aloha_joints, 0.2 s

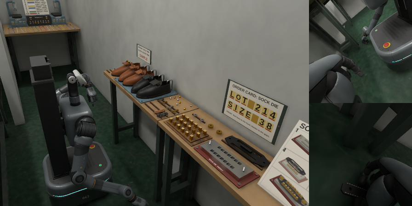R joints -25 14 -4 79 -22 -25 54, 337 -417 -1, 0 0 -100, 85 -53 0, 12, tips 17 26 108, 26 66 109, 6 44 75, -13 40 67. L joints -44 55 62 129 120 -104 -67, 250 441 476, 2 0 -100, -21 98 0, 45, tips 17 -4 124, 27 -88 125, 6 -44 75, -13 -40 66. Torso joints 107. Base. Camera -140 -1425 1485, 42 77 -48, 88 -47 3
[-0.761, 0.957, 1.078, 2.254, 2.098, -1.813, -1.165, 0.47, 0.017, -0.004, 0.124, 0.027, -0.088, 0.125, 0.006, -0.044, 0.075, -0.013, -0.040, 0.066, -0.436, 0.237, -0.063, 1.377, -0.379, -0.431, 0.951, 0.13, 0.017, 0.026, 0.108, 0.026, 0.066, 0.109, 0.006, 0.044, 0.075, -0.013, 0.040, 0.067, 0.107, 0.000, 0.000, 0.000]

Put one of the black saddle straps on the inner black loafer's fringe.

[-0.761, 0.957, 1.078, 2.254, 2.098, -1.813, -1.164, 0.47, 0.017, -0.004, 0.124, 0.027, -0.088, 0.125, 0.006, -0.044, 0.074, -0.013, -0.040, 0.067, -0.436, 0.237, -0.064, 1.376, -0.379, -0.431, 0.952, 0.10, 0.017, 0.027, 0.108, 0.026, 0.062, 0.109, 0.006, 0.044, 0.075, -0.013, 0.040, 0.067, 0.107, 0.000, 0.000, 0.000]
